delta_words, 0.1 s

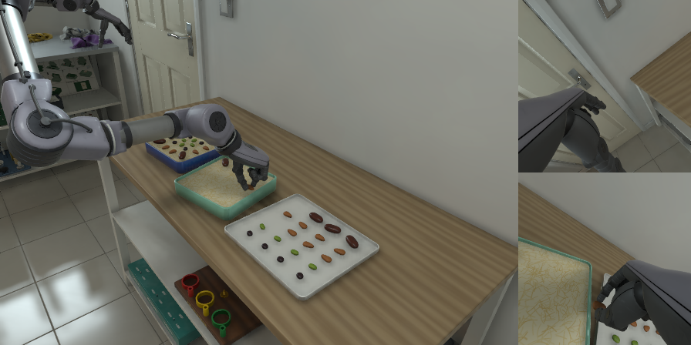R -17 534 841, 0 100 0, 91 0 41, 2, tips 15 33 124, 21 57 126, 5 43 72, -11 40 64, -27 38 57. L -573 363 1620, 0 100 0, -80 0 -60, 96, tips 15 12 123, 26 -105 124, 5 -106 125, -16 -106 122, -40 -102 103. Base. Camera 613, 0 51 86, 100 -1 0

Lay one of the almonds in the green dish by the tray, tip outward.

R left 24 down 7 away 22 ccw 6 close 2t500502499i500498499m500500500r500500500l500500500 L right 0 B500500500
